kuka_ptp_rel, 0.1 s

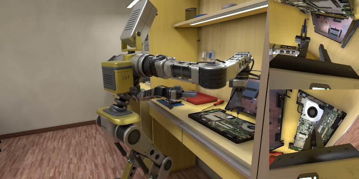R joints 108 103 -101 111 88 -98 -98, 293 -494 127, 0 0 -100, -96 -28 0, 13. L joints 32 -3 -89 108 -35 -42 62, 260 -273 140, 46 -89 0, 89 46 0, 36. Torso joints 312. Base. Camera -572 -837 399, 58 78 -22, 80 -60 -5

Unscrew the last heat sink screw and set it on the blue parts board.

R: PTP_REL {A1 0.53, A2 0.09, A3 -0.72, A4 -0.04, A5 -0.15, A6 0.13, A7 -12.87}
R: GRIP(0.4)
L: PTP_REL {A1 -0.19, A2 0.07, A3 -0.03, A4 -0.19, A5 -0.32, A6 0.24, A7 0.17}
SET_torso({t1 1.6})
